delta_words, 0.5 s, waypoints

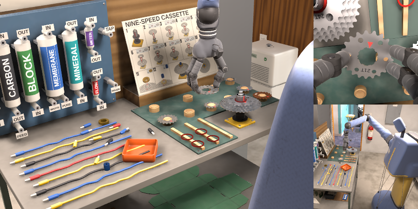R 157 561 1409, 0 100 0, -92 0 -39, 59, tips 0 -36 176, 15 46 179, -15 46 179. Camera 1521, -2 41 91, 100 5 0

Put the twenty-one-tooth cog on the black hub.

R right 100 up 25 near 35 tipnear 1 ccw 14 close 14t500511497i500495499m500492499
